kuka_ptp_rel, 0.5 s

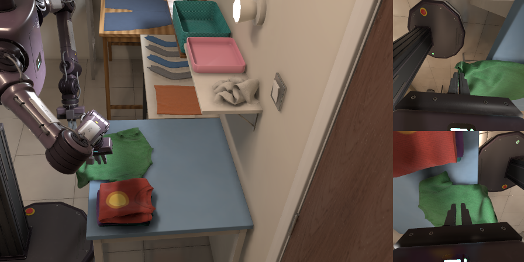R joints 61 47 -107 119 -42 -36 56, 318 -76 91, 16 26 -95, -99 5 -15, 11. L joints 42 68 -114 121 -12 -22 21, 188 146 36, 3 -44 -90, 100 1 3, 2. Torso joints 831. Base. Camera 410 -1249 1203, 17 76 -63, 99 -14 9

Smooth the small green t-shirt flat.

R: PTP_REL {A1 2.24, A2 -10.70, A3 4.00, A4 -16.07, A5 -5.55, A6 4.50, A7 0.10}
R: GRIP(8.0)
L: PTP_REL {A1 0.01, A2 0.06, A3 -0.01, A4 0.09, A5 0.01, A6 -0.05, A7 -0.02}
L: GRIP(1.8)
